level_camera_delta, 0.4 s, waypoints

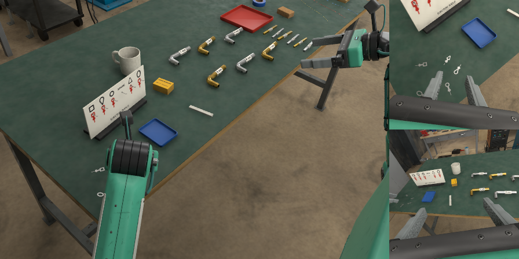R 316 480 769, -81 42 41, 46 2 89, 110. L -128 676 557, -12 78 61, 99 11 6, 44. Camera 761, 3 71 71, 100 -4 0

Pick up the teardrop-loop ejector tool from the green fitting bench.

R500500500500500500500 L497540529499496488500
